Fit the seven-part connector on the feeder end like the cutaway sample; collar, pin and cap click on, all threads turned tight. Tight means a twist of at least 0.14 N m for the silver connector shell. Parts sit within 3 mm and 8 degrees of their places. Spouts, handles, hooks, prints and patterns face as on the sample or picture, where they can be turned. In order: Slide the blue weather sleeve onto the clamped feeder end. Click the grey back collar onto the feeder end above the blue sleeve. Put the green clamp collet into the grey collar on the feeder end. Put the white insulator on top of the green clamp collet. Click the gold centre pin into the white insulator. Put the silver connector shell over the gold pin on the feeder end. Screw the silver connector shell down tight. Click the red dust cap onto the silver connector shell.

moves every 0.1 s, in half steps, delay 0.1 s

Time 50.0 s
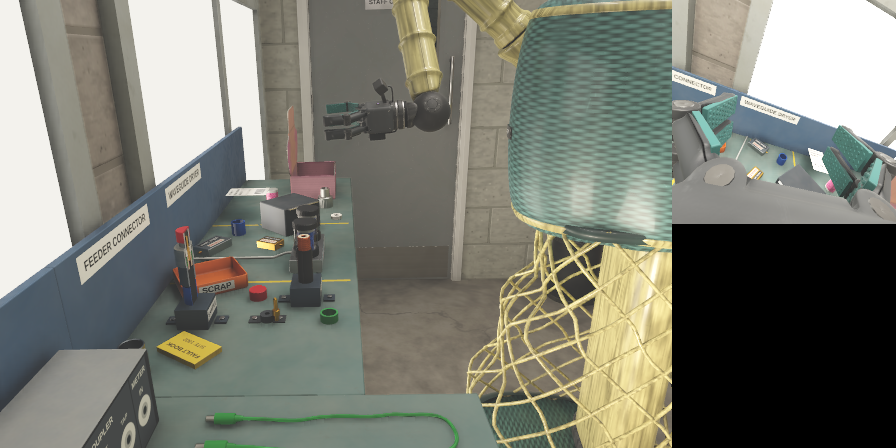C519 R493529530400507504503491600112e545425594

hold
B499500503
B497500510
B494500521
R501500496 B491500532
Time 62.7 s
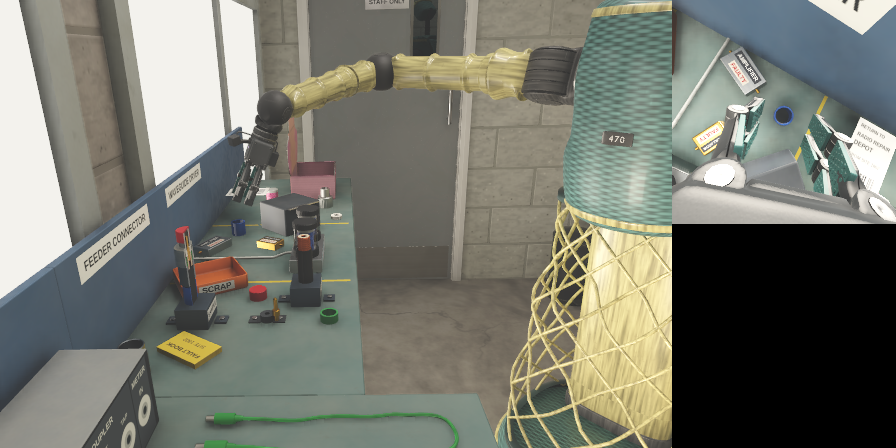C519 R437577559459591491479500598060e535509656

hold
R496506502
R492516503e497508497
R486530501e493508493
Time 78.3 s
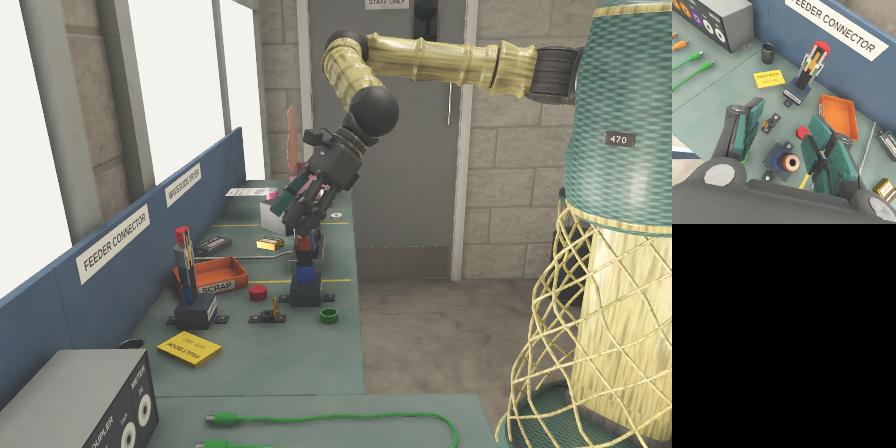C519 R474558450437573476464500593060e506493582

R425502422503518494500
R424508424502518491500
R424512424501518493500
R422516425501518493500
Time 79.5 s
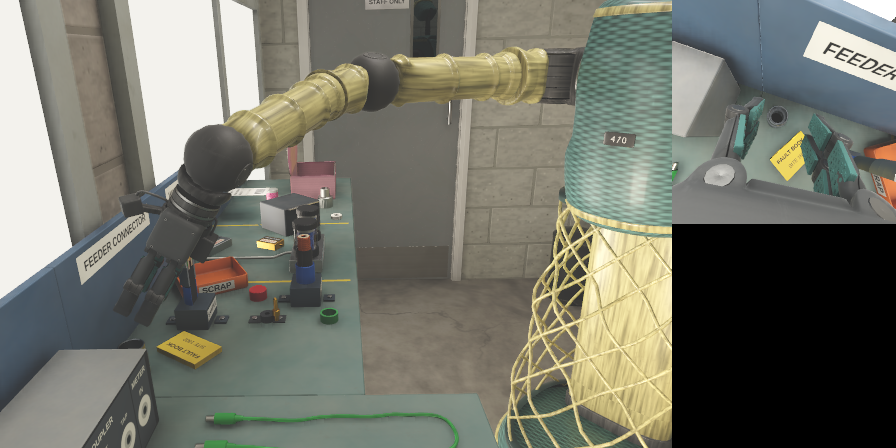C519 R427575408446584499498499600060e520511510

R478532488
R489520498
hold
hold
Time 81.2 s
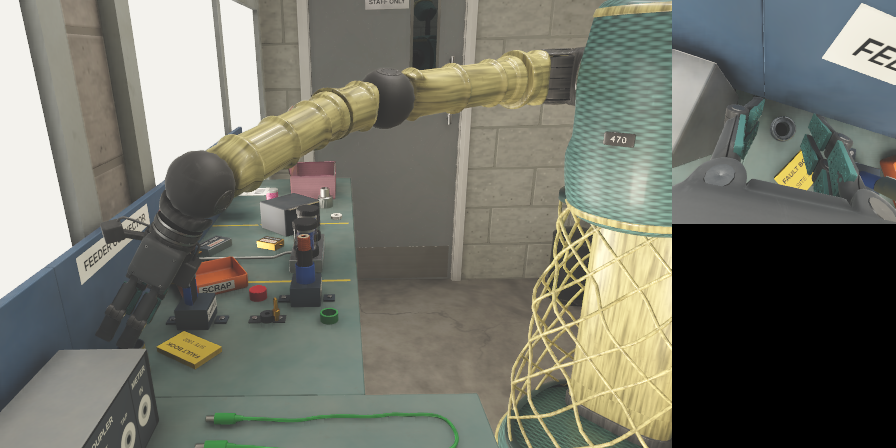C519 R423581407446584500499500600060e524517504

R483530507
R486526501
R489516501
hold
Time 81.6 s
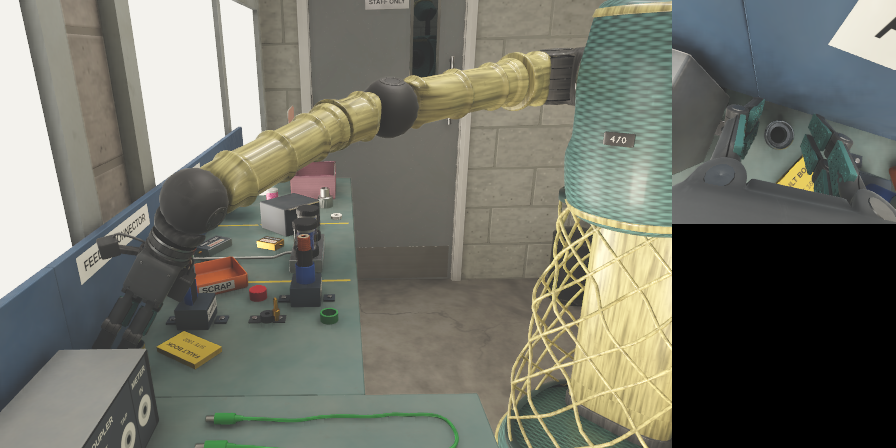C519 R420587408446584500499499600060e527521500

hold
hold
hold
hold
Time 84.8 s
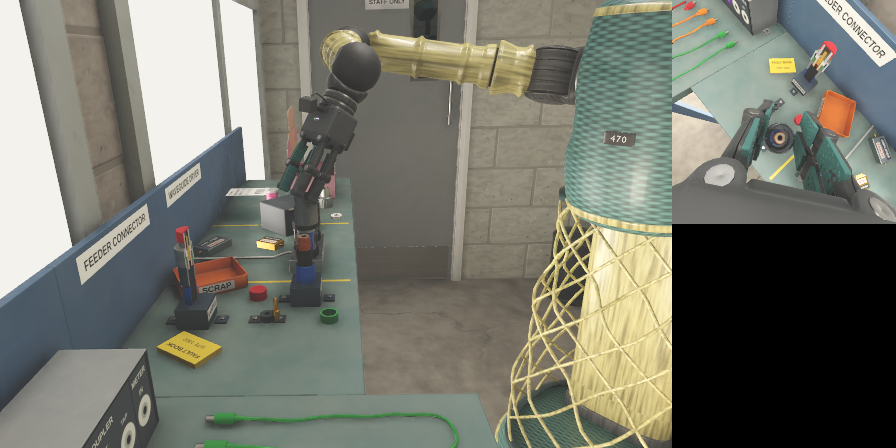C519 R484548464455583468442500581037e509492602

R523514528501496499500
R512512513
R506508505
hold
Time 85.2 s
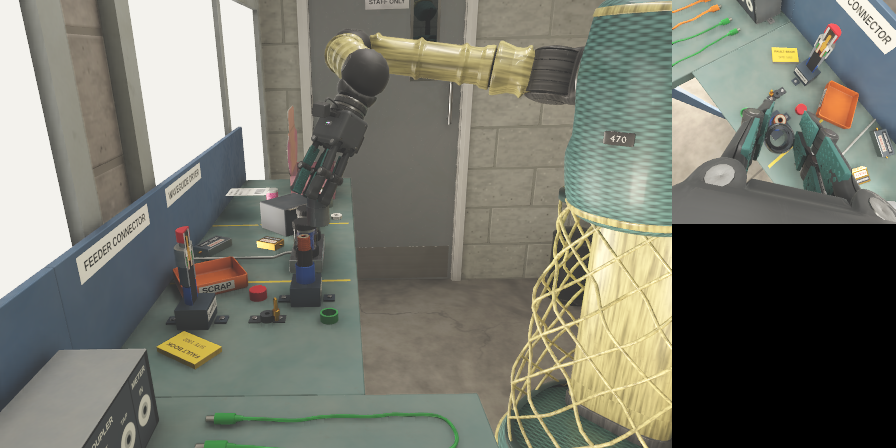C519 R487551468456584467440500580037e510493606

hold
hold
hold
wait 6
R494498492
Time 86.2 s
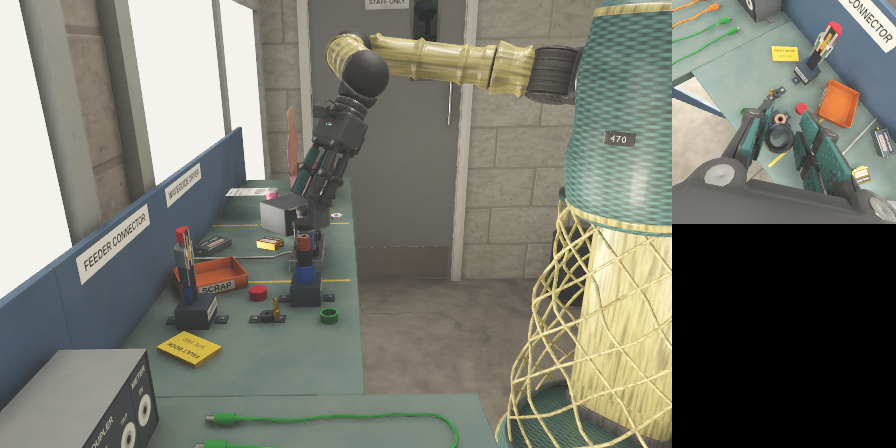C519 R487551468456584467440500580037e510493607

R485500487
R476502479
R470506476
R478516483
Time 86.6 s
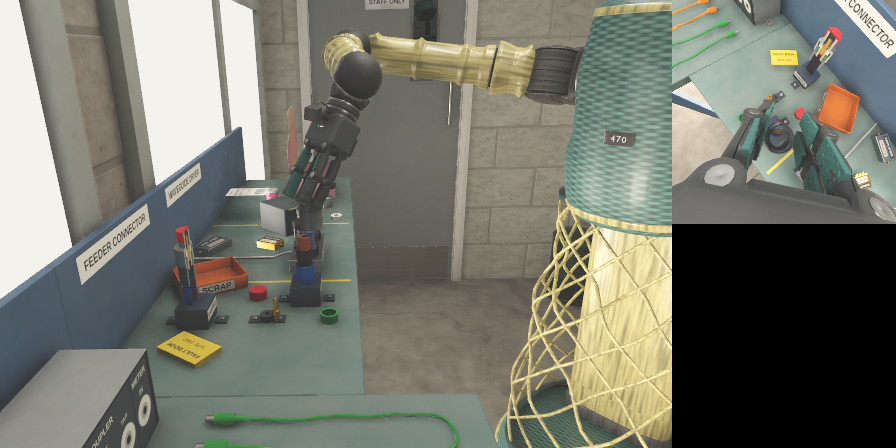C519 R482552464457584468440500580037e509493602

R488526489
R496532496
R500534500e497522497
R503526500
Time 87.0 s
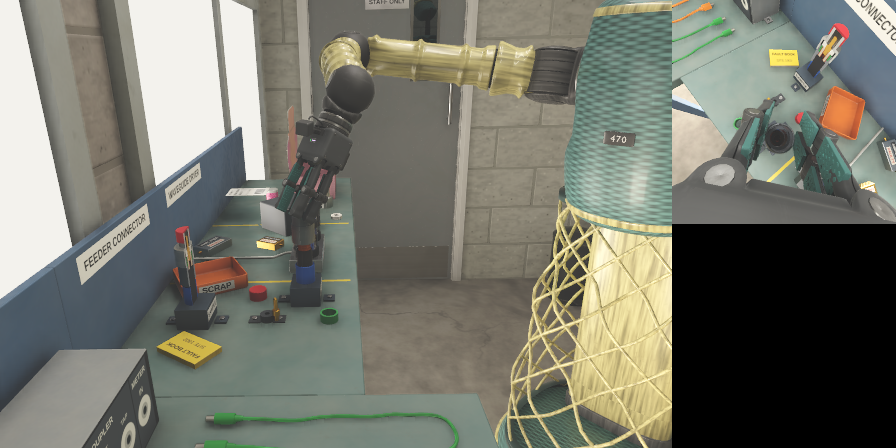C519 R480559463456584467440500580037e508496601

R503518500
R503512500
R503510500
hold
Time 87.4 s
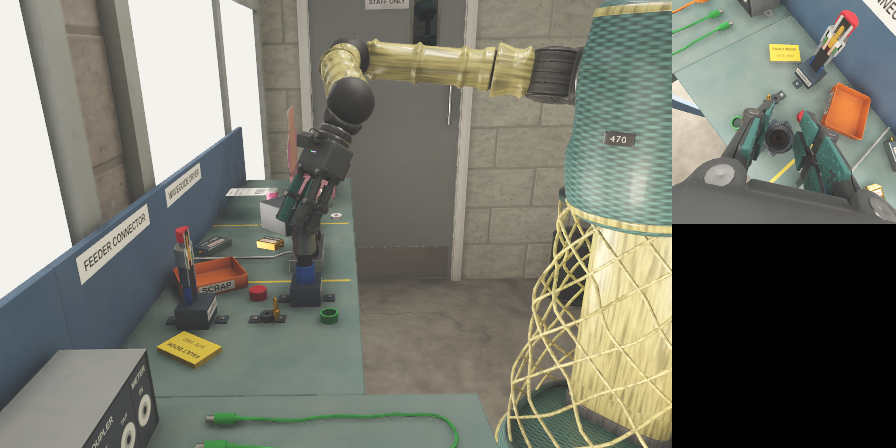C519 R480563463456584468440500580037e508498600

hold
hold
R503506500
R501516499
R501522499
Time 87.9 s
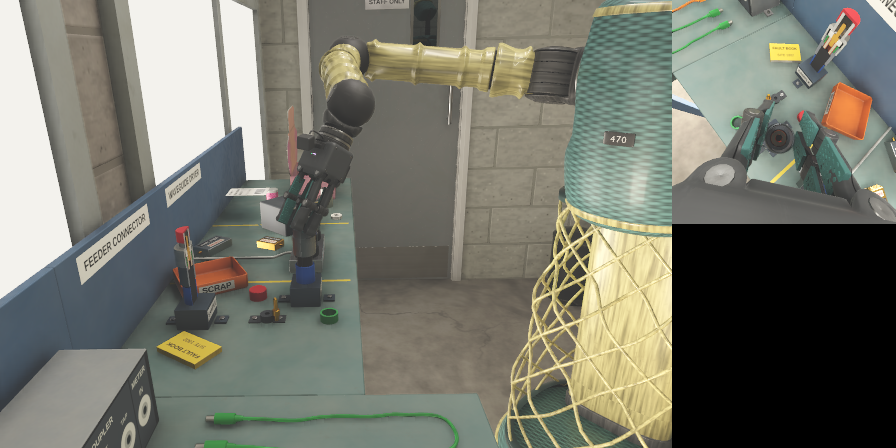C519 R480564463456584467440500580037e508498600

R501524499
R500526497
R497526497
R496536496
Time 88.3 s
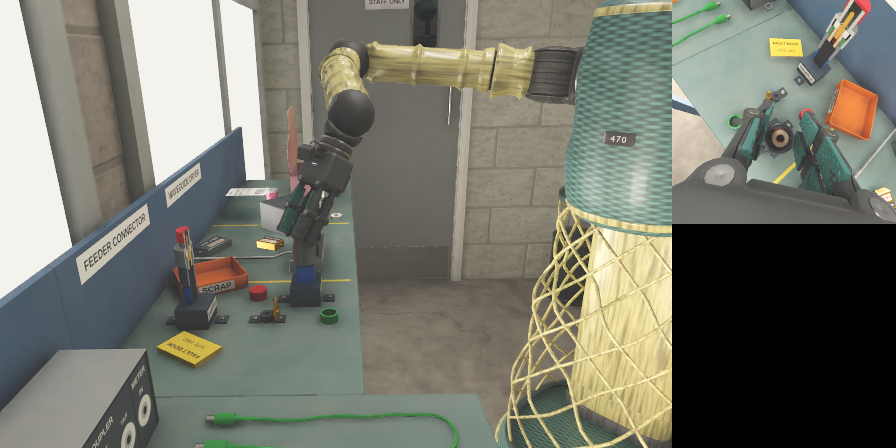C519 R480568463456584467440500580037e508499600

R494542495
hold
R494540495
R494536495
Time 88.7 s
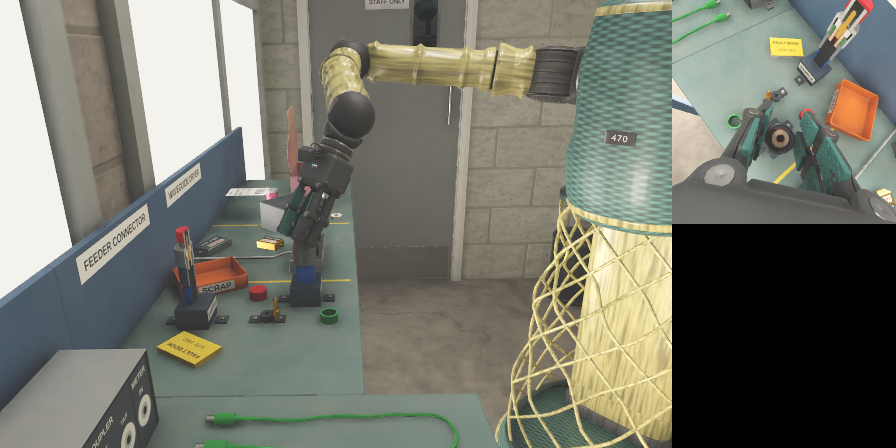C519 R480569463456584467440499580037e508500599

hold
hold
R496524496
R497512497
R501504499
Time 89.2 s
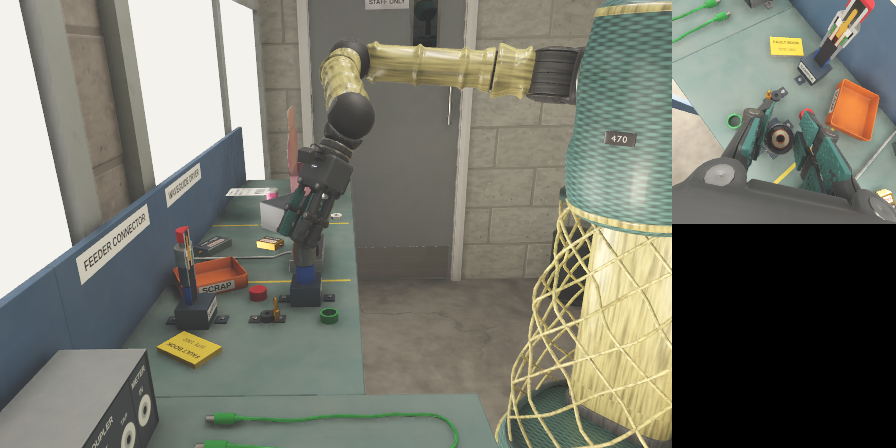C519 R480569463456584468440499580037e508499599

R501494499
hold
R501492499
hold
hold
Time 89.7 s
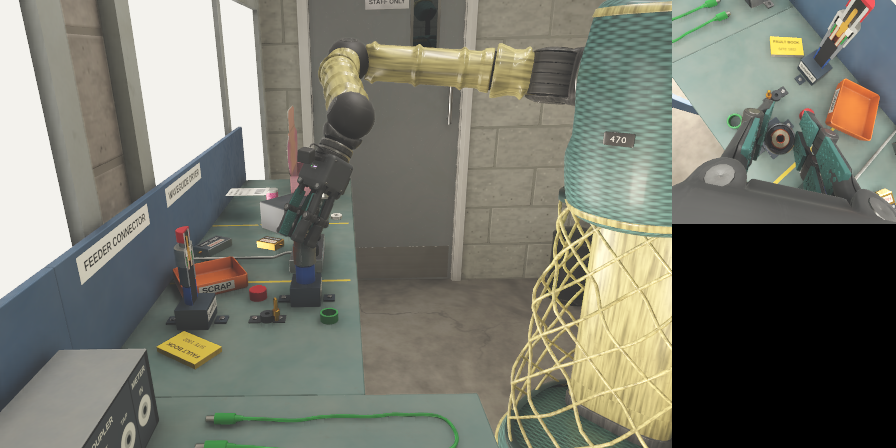C519 R480569463456584468440500580037e508499600

R501494499500502500516
hold
hold
hold
R504496501
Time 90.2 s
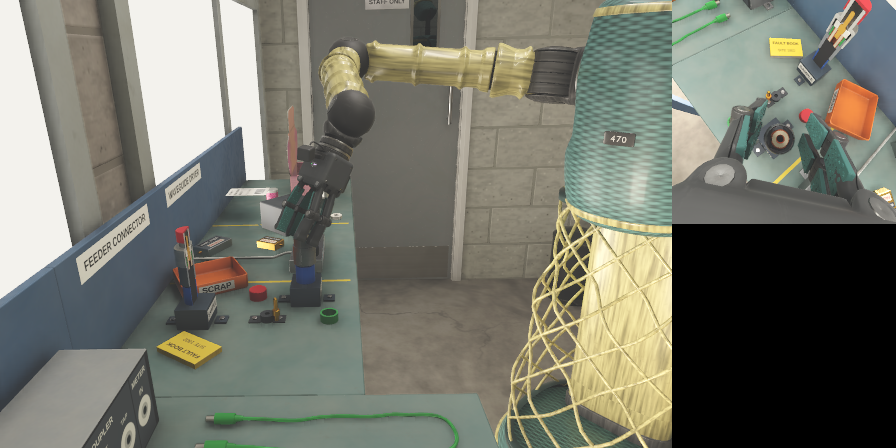C519 R480568463456584468441500580053e508499599

R509486505
R517466505
R526444501501502499500e503482505
R539446481504504496500e497480479
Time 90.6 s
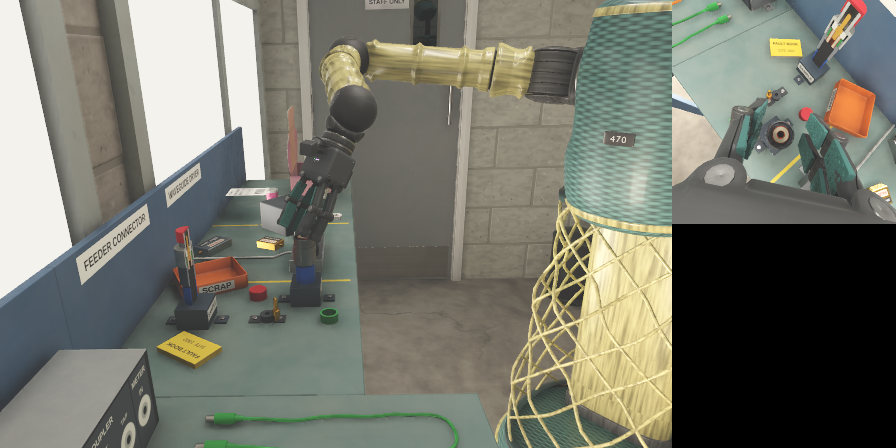C519 R483563464456584468441500581053e508496601

R555472453505506494500
R557516433507506493500
R543558434507508490500
R524586449507508490500
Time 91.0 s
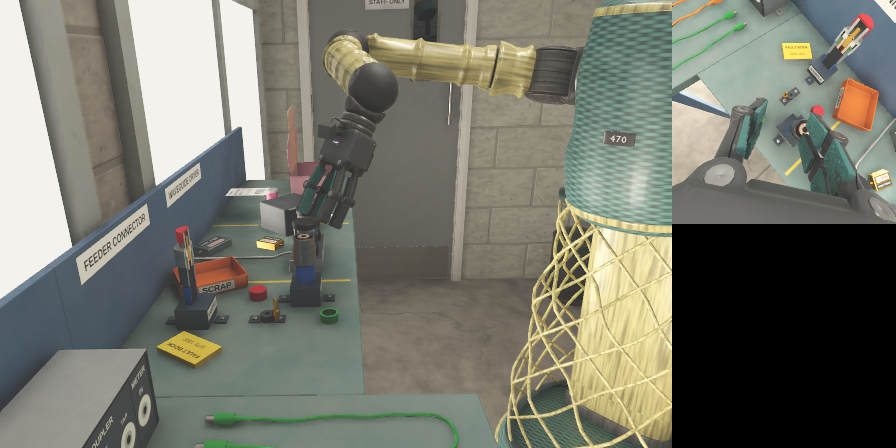C519 R493561453459587473444500583053e506494585

R508596464505506491500
R501592474504506493500e495542452
R496576483503504494500e497538468
R497554492e498530485
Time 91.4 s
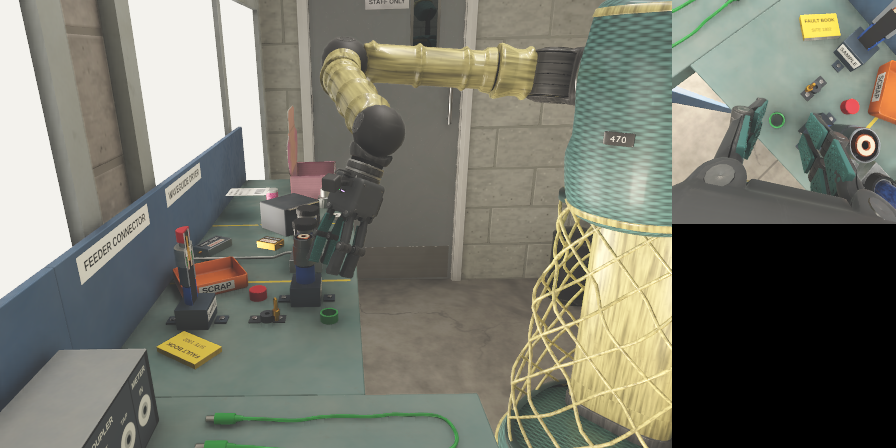C519 R495581446464591479449500586053e505502574

R497532497
R499518499500500500500
hold
R500502500
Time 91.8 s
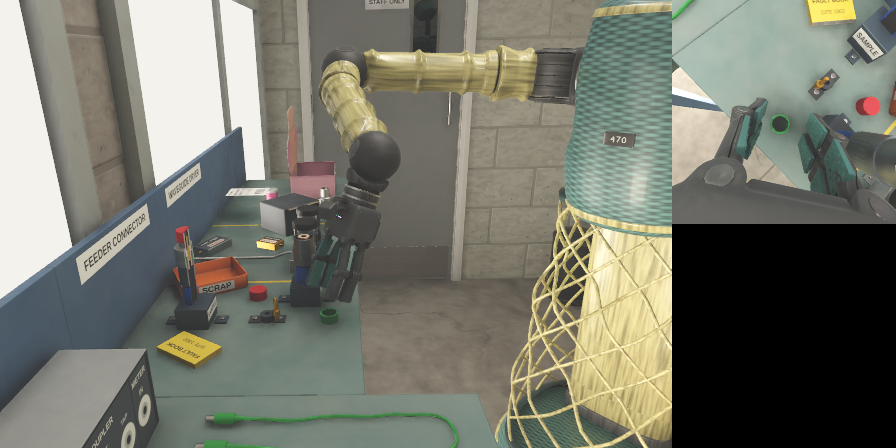C519 R494588445465591479449500586053e504505572

hold
hold
hold
hold
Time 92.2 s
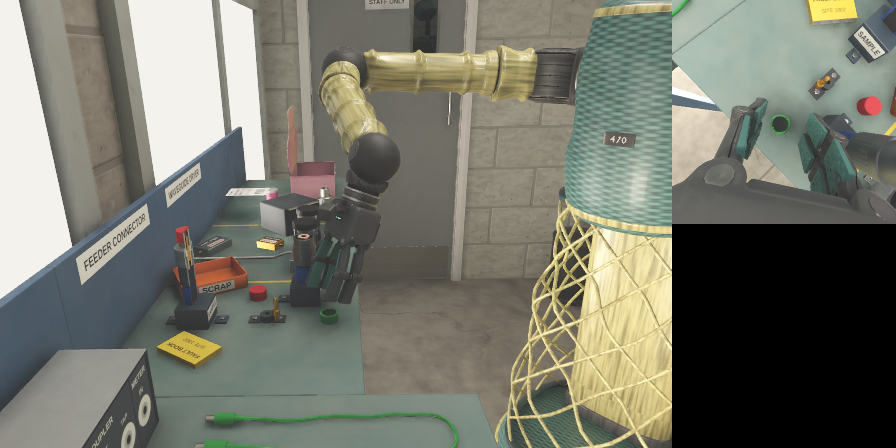C519 R494588445465591479449500586053e504505573

R497508497500500500487
R493516493
R488528492
R487532491
R491526492
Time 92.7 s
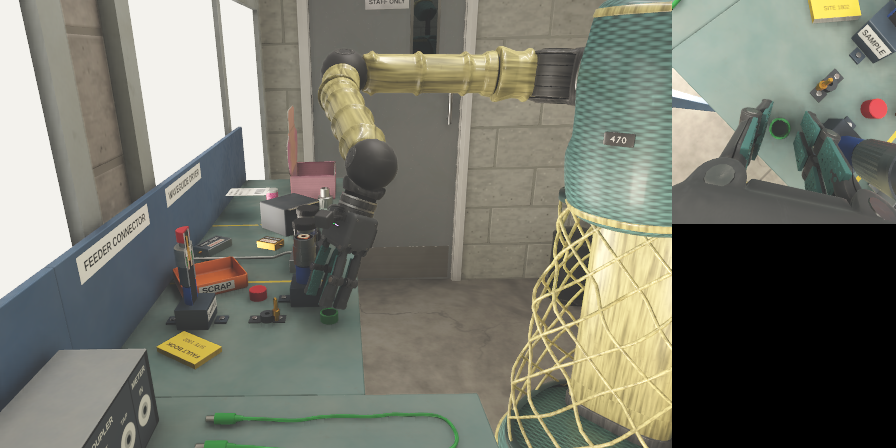C519 R492592444465591480449500586040e504507570

R494516495
R499508499
hold
hold
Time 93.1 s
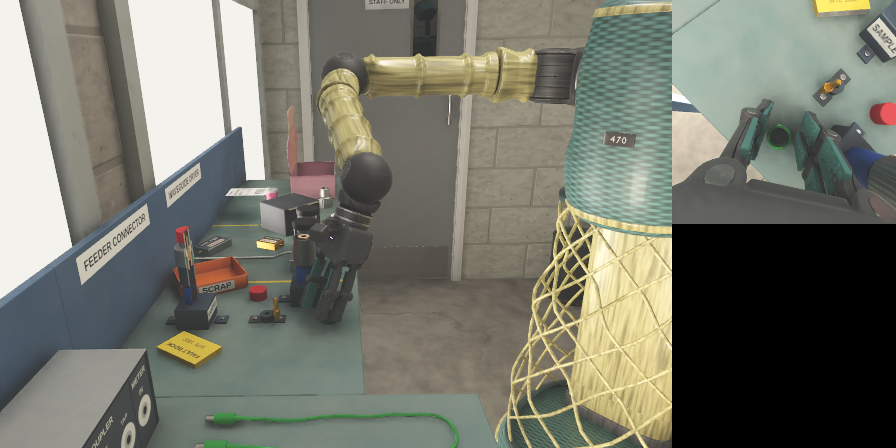C519 R491596443465591479449500586040e504508570

R501498499
hold
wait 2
R500498500500500500487
hold
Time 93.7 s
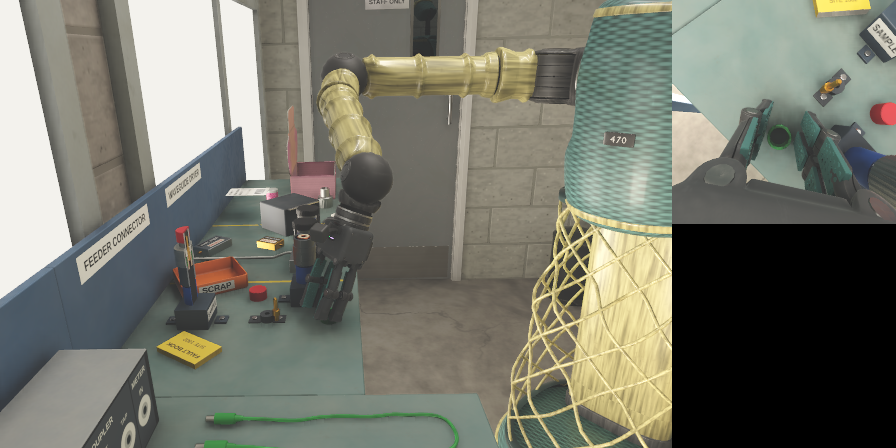C519 R491595443465591479449500586035e504508570

hold
hold
R504494501
R507484504500500500494
R510462507
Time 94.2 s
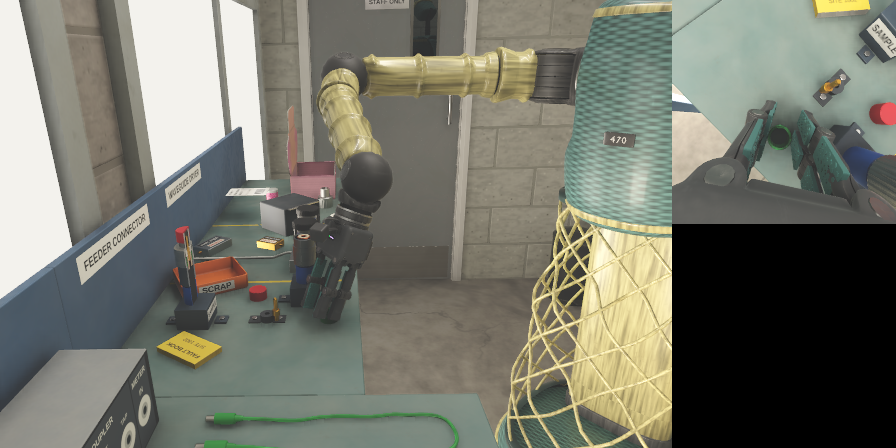C519 R491595443465591479449500586031e504507570

R513438512500498500500
R517418520500496500500e502466534
R514404529501494499500e504460544
R506400538501492499500e506460554
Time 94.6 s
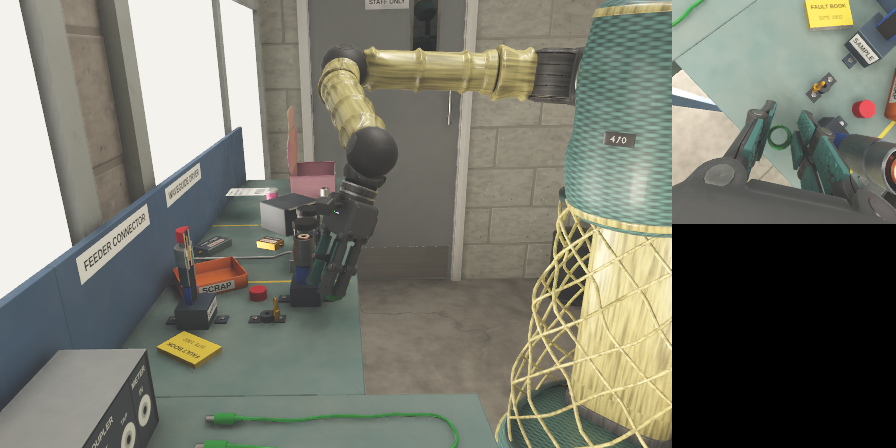C519 R494580447465591478447500585031e505500577

R496402547501492499500
R483418555500492500500
R473436557500494500500
R465462552501496499500
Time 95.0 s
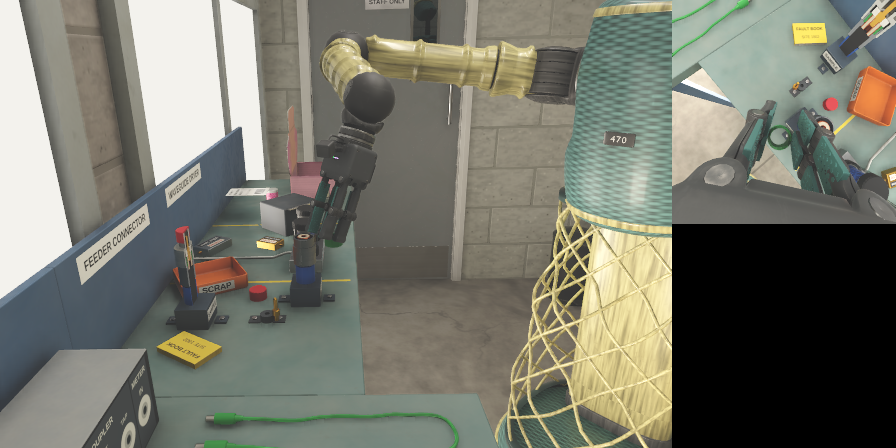C519 R492561458467591476442500581031e507493592

R465486542
R472504528
R482510514
R490508505
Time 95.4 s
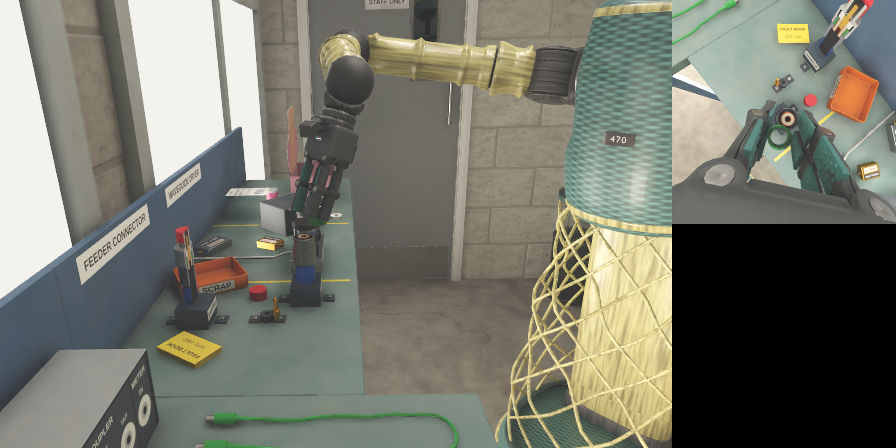C519 R485558466468592476441500581031e508494599

hold
R500500500
hold
hold
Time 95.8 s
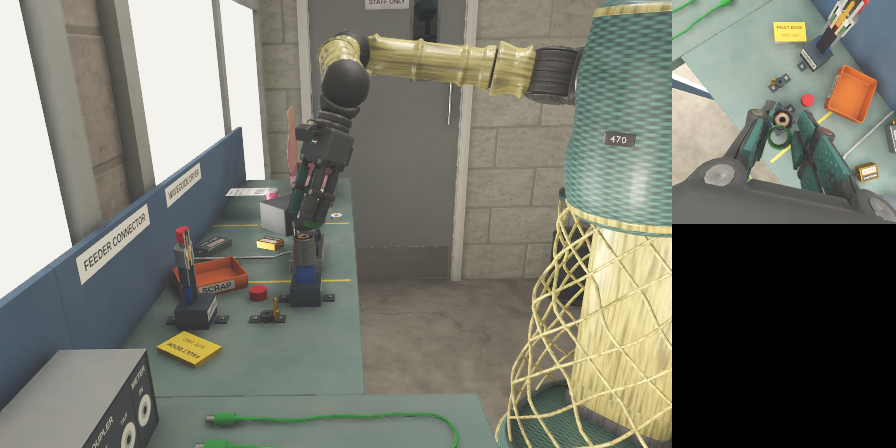C519 R485559466468592476441500581031e508494599

hold
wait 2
R503500500500498500500
hold
hold
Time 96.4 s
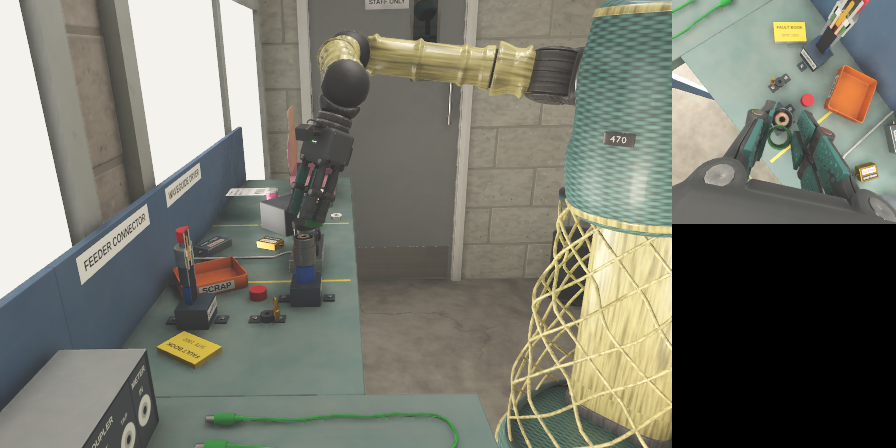C519 R485559466468592476440500580031e508494599

hold
R493500493
R485500487e497508489
R481506483
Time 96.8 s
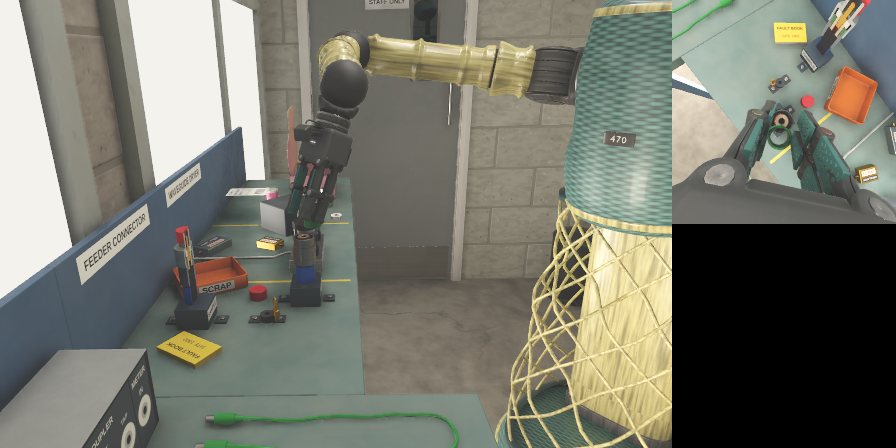C519 R483559465468592476440500580031e508495598

R479512481
R487514488
R496514496
R500512500
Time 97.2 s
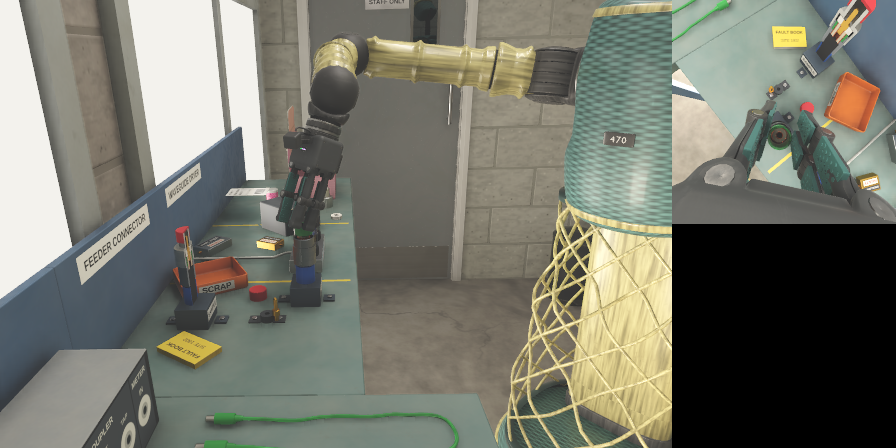C519 R480562462468592476440500580031e507496595

R503512500
R503512500
R501510499
hold
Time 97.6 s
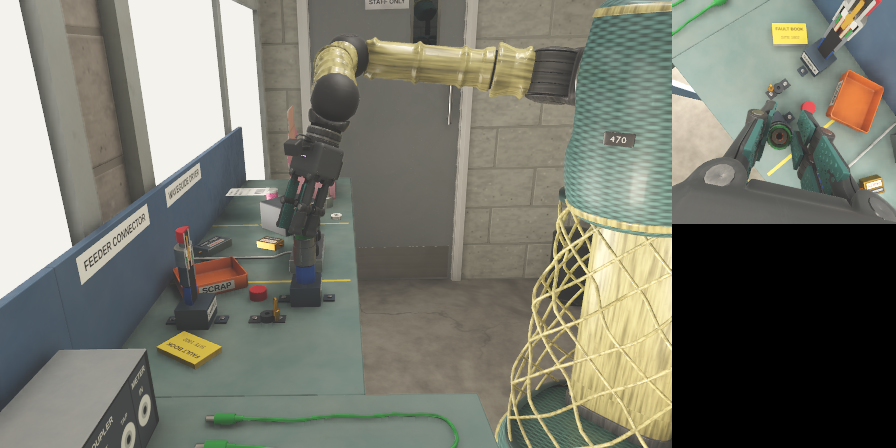C519 R480565463468592476440500580031e507497595

hold
hold
R501498499500500500521
hold
hold
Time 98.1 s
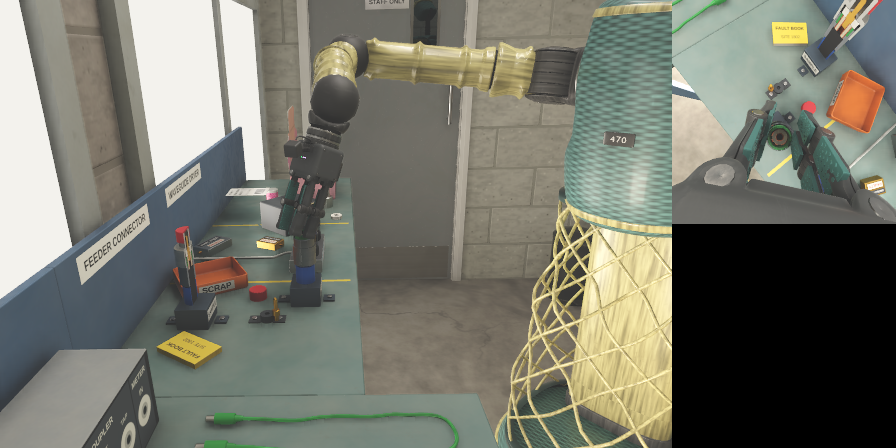C519 R480565462468592476440500580045e507497595

hold
R501500501
hold
R503494503
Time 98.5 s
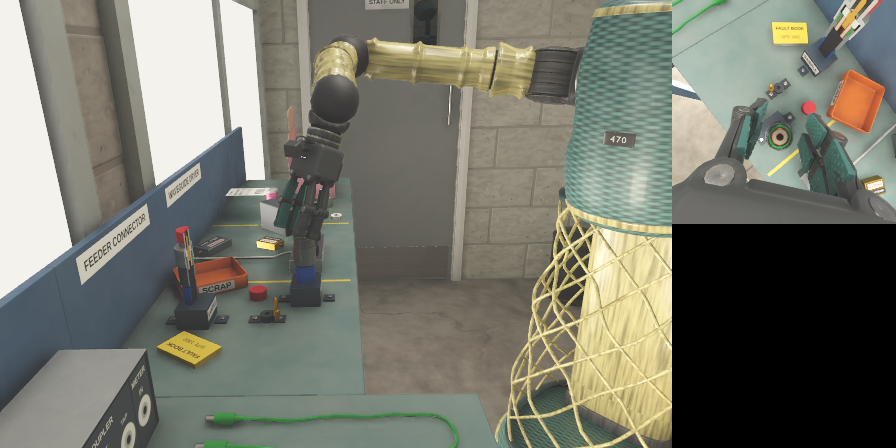C519 R480565463468592476440500580052e507497595

R507484504
R512476519499502501500
R519470544500506500500
R525472571500508500500
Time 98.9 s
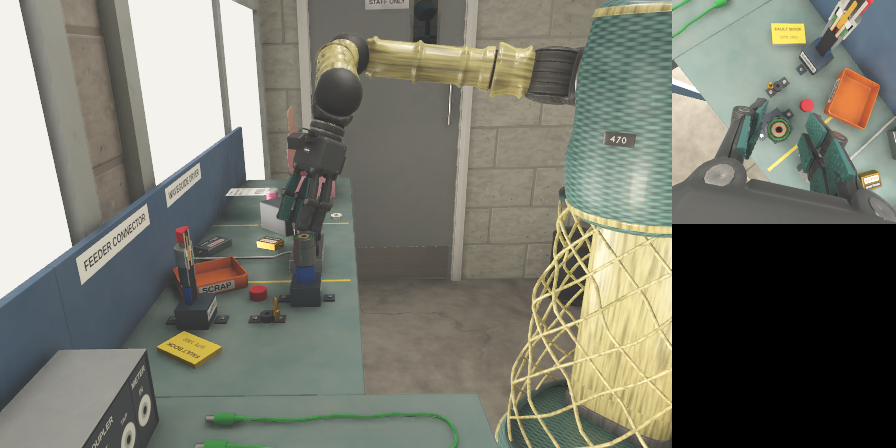C519 R482561468467591476442500581052e508495600

R526480591500510500500
R524488602501512499500e526514593
R524494605501514499500
R523500606501516499500
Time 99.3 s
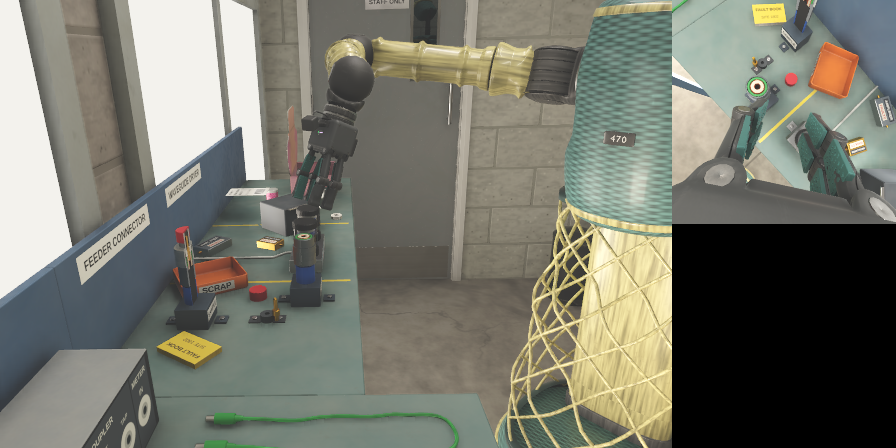C519 R488557489465591479449501586052e514497620

R523506606503516500500
R522508608503516500500
R520510607501518499500
R519512605501518499500
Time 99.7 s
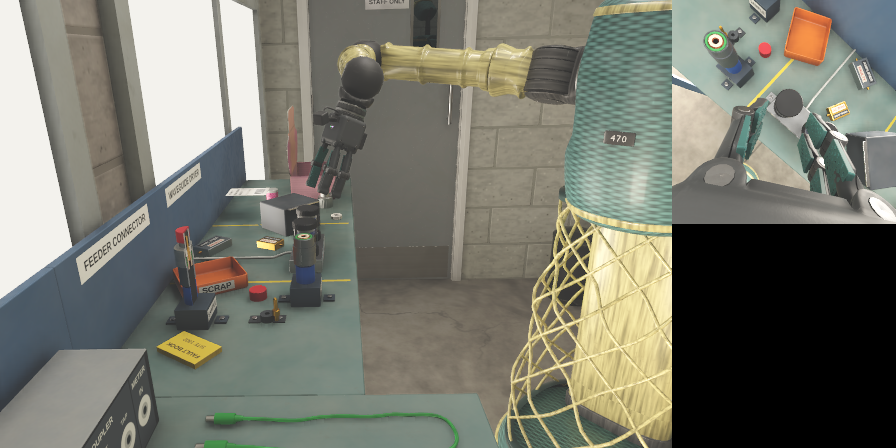C519 R492559512463591484460500592052e524501641

R519514605501518499500
R519518605501518499500
R516520605501518499500
R514522604501518499500
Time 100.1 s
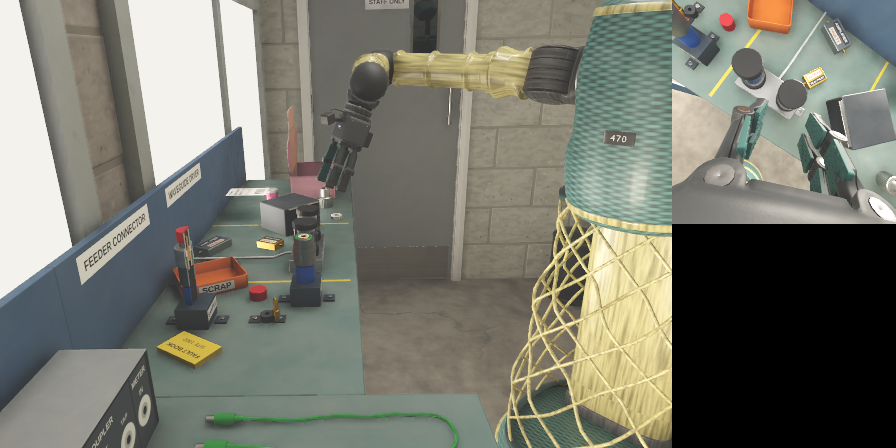C519 R496563535461592489473501596052e538508660

R514524604501518499500
R514526601501518499500
R511530601503516500500
R510536600503516500500
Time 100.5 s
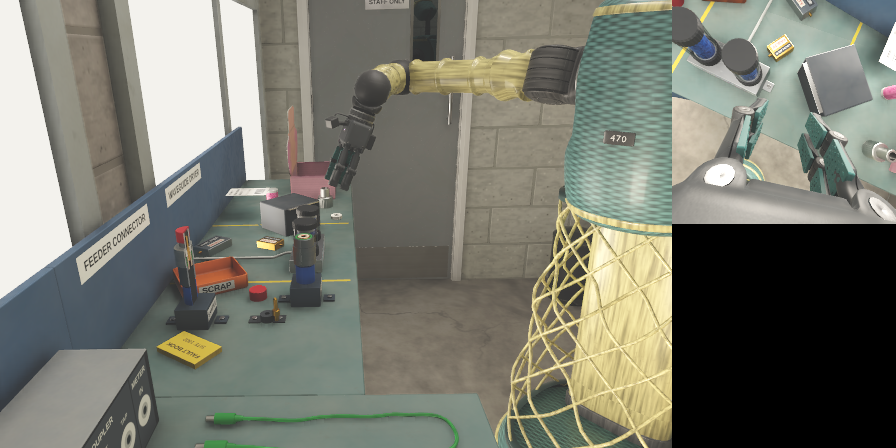C519 R499569558461592494485500599052e556516676

R507540597500514500500
R504544592500512500500e585520552
R501550586501512499500
R494554570501510499500
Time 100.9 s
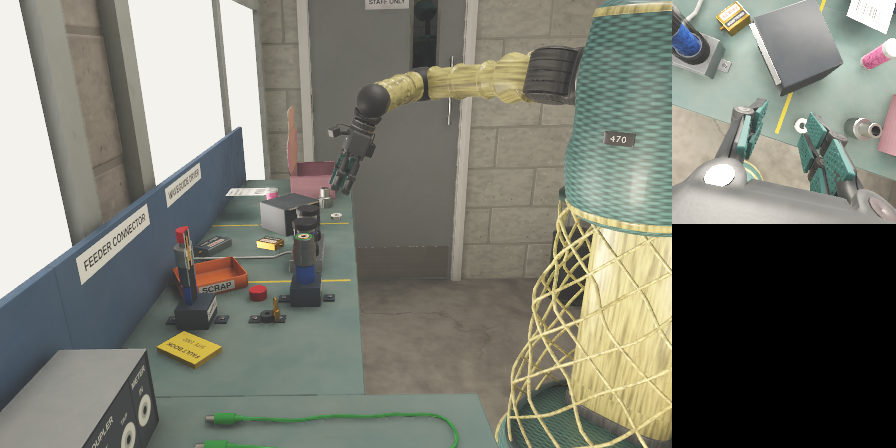C519 R500579579461592498495500600052e575522688

R488552546500508500500
R489544528
R492530512
R496514502
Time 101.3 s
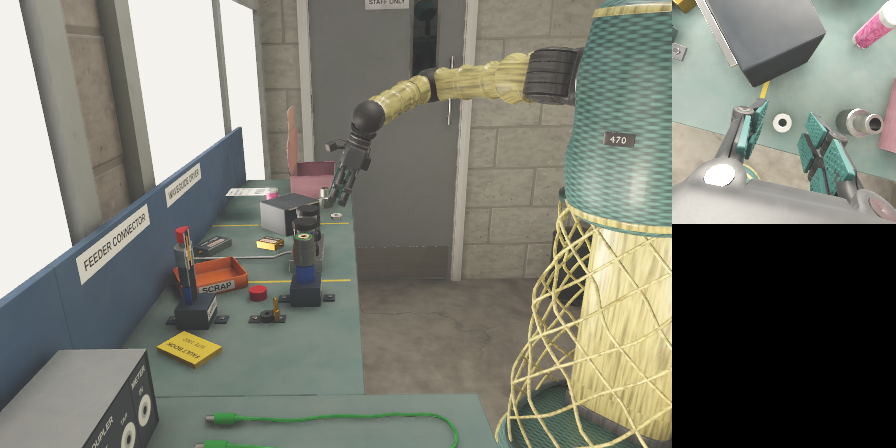C519 R497589586461592499499500600052e579523690

R499504499
hold
hold
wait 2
R496508499
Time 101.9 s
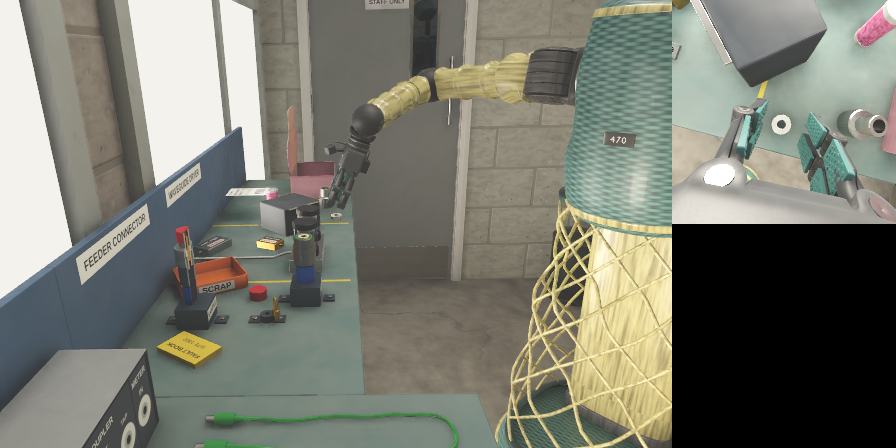C519 R497589586461592499499500600052e579522690

R490518499
R486526501
R486530501
R489526501
